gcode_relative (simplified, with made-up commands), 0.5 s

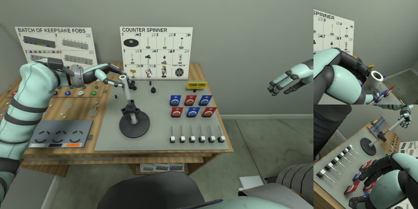R 305 -459 272, 0 0 -100, 16 99 0, 30, tips 13 18 104, 20 61 105, 5 61 105. L 418 32 286, -47 -82 -34, -87 49 2, 14, tips 12 -25 104, 20 -50 105, 6 -53 105. Base. Head -10 48. Camera 109 -16 551, 60 -12 -79, -18 -98 1

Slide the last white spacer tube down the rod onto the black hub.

T1 G91 G1 X0.0 Y0.0 Z0.0 A0.0 B0.0 C0.0 S29.9
T2 G91 G1 X-0.2 Y0.4 Z-50.0 A0.0 B0.0 C0.0 S0.4
